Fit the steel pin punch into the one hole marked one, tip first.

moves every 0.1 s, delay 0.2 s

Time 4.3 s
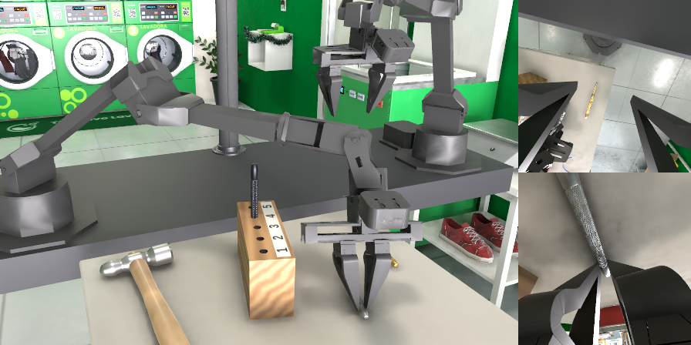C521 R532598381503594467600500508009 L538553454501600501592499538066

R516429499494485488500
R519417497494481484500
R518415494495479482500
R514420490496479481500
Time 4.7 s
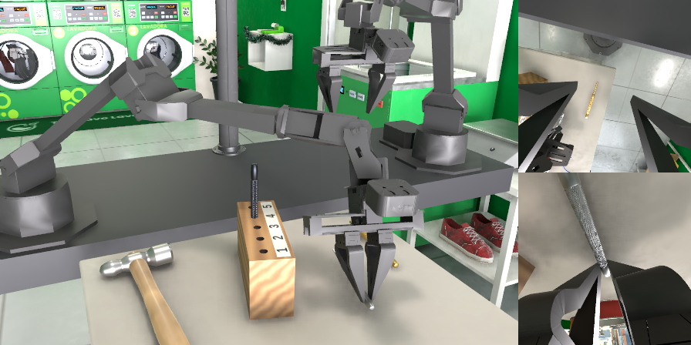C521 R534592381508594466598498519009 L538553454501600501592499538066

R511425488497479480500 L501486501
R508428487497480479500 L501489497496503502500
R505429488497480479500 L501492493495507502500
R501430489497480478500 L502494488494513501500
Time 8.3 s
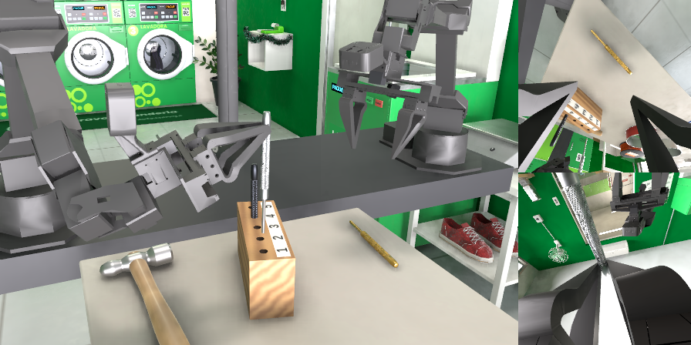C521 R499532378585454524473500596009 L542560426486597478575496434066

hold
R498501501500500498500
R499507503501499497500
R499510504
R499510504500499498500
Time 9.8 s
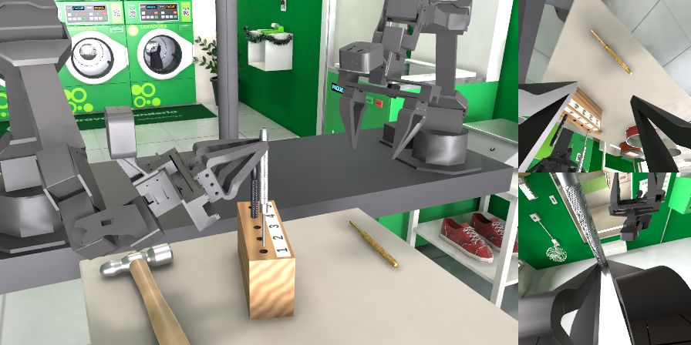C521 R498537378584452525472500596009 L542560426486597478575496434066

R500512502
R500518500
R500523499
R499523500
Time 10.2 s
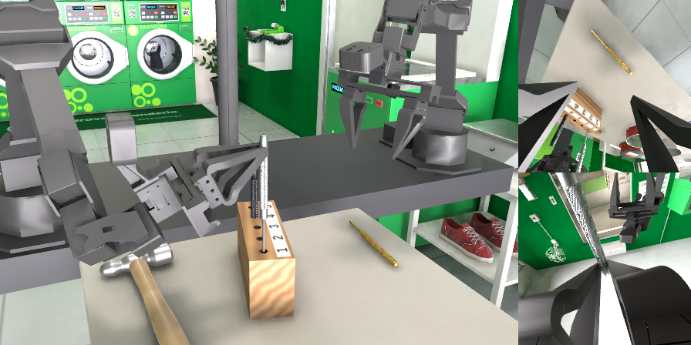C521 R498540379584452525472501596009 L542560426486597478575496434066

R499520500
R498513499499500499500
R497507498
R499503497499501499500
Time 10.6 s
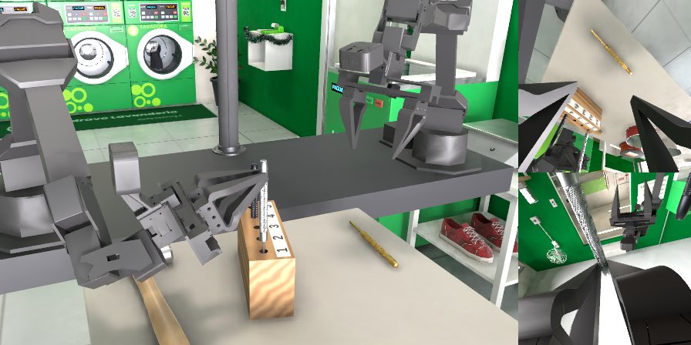C521 R499548378584453526471500596009 L542560426486597478575496434066

R501500497499502499500
R503500499
R503500502499500499500
R502501503
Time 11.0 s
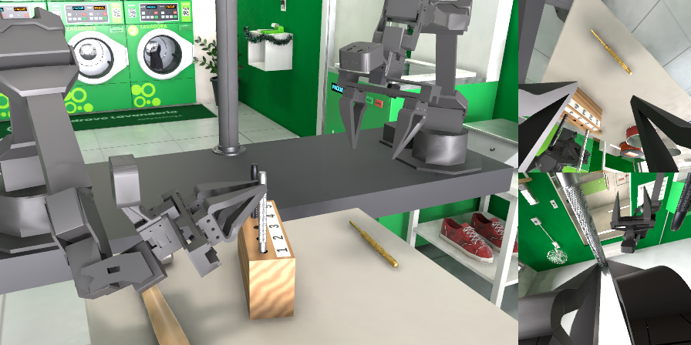C521 R498551378584453525472500596009 L542560426486597478575496434066

R499499503500498499500
R498499502
R498499501500499499500
R499500500500500499500
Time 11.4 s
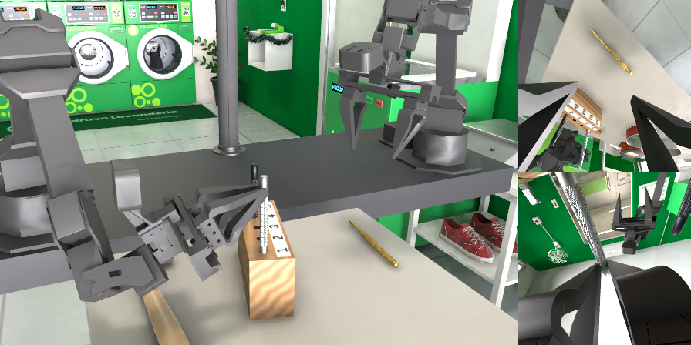C521 R499552378585453525472501596009 L542560426486597478575496434066

R499499499
R499500500
R499500501
R499499502
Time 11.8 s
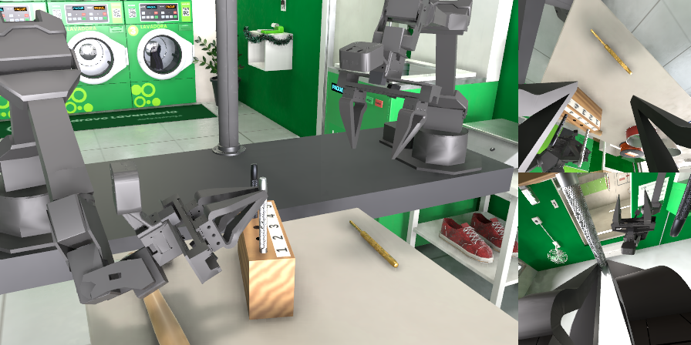C521 R499553378585453525472501596009 L542560426486597478575496434066

hold
hold
R500499501499499499500
R501500501
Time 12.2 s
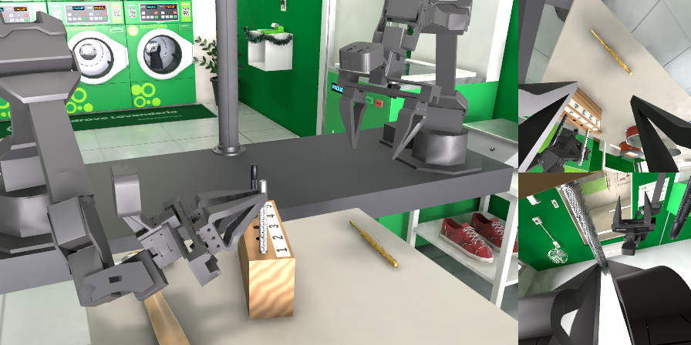C521 R499554378585453525473501596009 L542560426486597478575496434066

R501503500
R502504500
R502504500
R501502500498499498500
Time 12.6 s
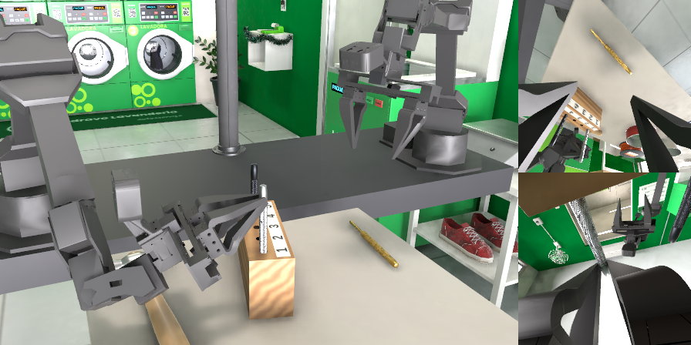C521 R499555378585453524473500596009 L542560426486597478575496434066

R501499500
hold
hold
R501498501498500499519
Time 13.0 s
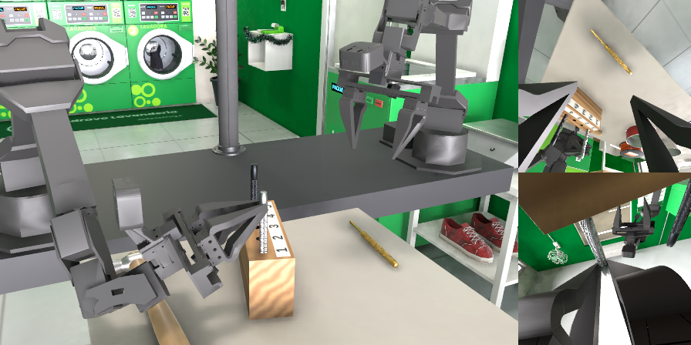C521 R499557378584452525472501596009 L542560426486597478575496434066

hold
hold
hold
hold
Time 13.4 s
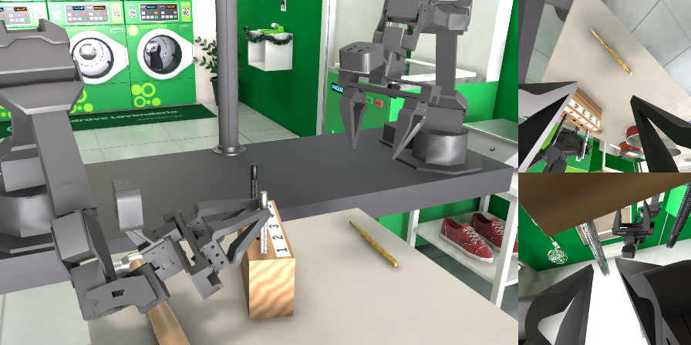C521 R499557378584453525472501596028 L542560426486597478575496434066

hold
R498480499
R494465498498500498500
R486452497497500498500
R477441496495500497500
R466442495
R460449494495499497500
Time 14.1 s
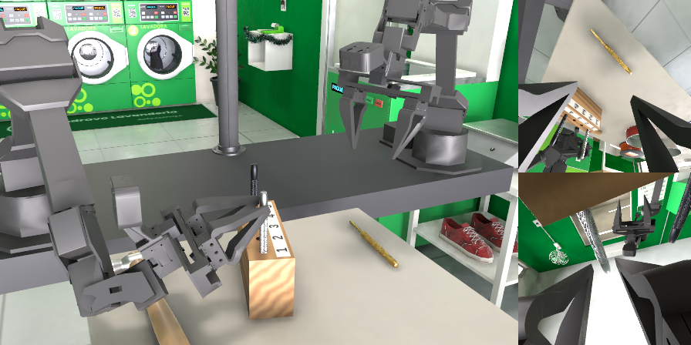C521 R498555377585453525471499596028 L542560426486597478575496434066

R459457495
R465465497
R475472500
hold
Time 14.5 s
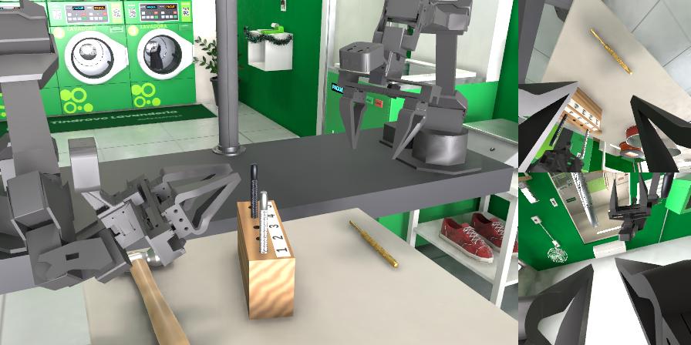C521 R488544374584452526471500596028 L542560426486597478575496434066

hold
R495481505
hold
hold
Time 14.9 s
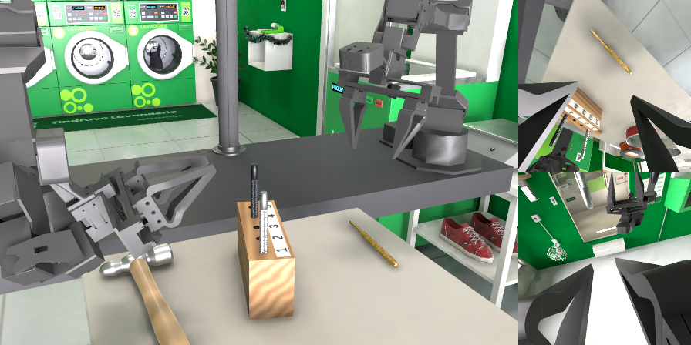C521 R483542373584452526471501596028 L542560426486597478575496434066

hold
hold
hold
hold
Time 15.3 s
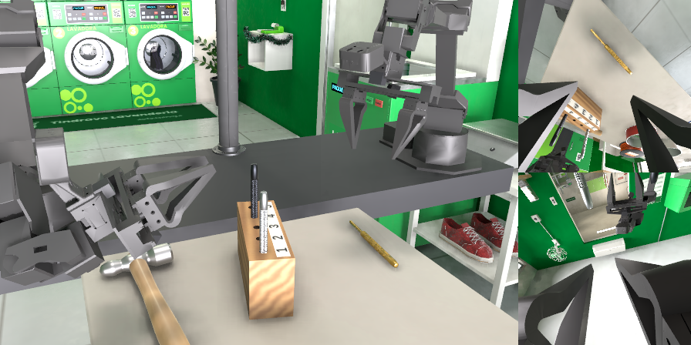C521 R483542373584452526471501596028 L542560426486597478575496434066

hold
hold
hold
hold
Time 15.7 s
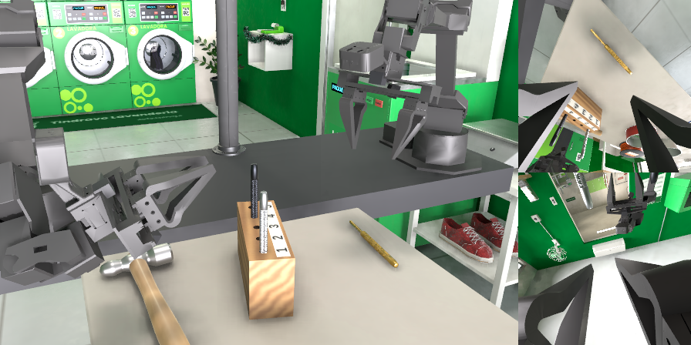C521 R483541373584452526471501596028 L542560426486597478575496434066

done
